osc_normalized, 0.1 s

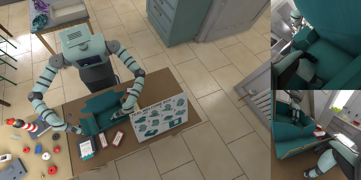R 624 -180 800, -20 25 -95, 80 61 -1, 63, tips 13 1 104, 18 77 106, 3 77 105. L 597 92 794, -14 -3 -99, -17 99 -1, 70, tips 13 4 105, 18 -77 106, 4 -81 103. Base. Camera 956 178 1878, -44 10 -89, 29 96 -4

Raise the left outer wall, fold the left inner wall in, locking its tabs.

[0.009, 0.009, 0.044, 0.011, -0.089, 0.121, -0.57, 0.000, 0.000, 0.000, 0.000, 0.000, 0.000, 0.000, 0.000, 0.000, 0.000, 0.000, 0.000, 0.000, 0.000, 0.000, -0.37, 0.000, 0.011, -0.004, 0.000, -0.007, -0.003, 0.000, 0.000, 0.000, 0.000, 0.000, 0.000]
